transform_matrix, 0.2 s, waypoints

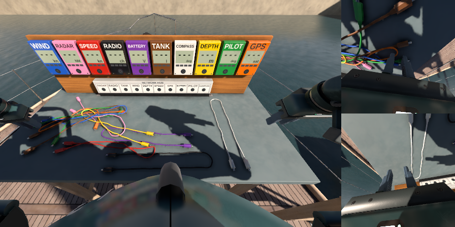R 362 -333 148, 35 0 -94, 0 100 -1, 31. L 429 566 39, 25 5 -97, -18 98 0, 20. Base. Head 0 46. Camera 110 0 440, 70 0 -72, 0 -100 0
right matrix: -0.939 -0.002 0.345 0.362 -0.004 1.000 -0.005 -0.333 -0.345 -0.006 -0.938 0.148; gripper: 0.031
left matrix: -0.951 -0.177 0.254 0.429 -0.171 0.984 0.047 0.566 -0.258 0.001 -0.966 0.039; gripper: 0.020
base: 0.000 0.000 0.000
head: 0.000 0.801

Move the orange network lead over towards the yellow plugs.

right matrix: -0.938 -0.002 0.345 0.362 -0.004 1.000 -0.005 -0.333 -0.345 -0.006 -0.938 0.148
left matrix: -0.956 -0.147 0.255 0.432 -0.141 0.989 0.039 0.565 -0.258 0.001 -0.966 0.019
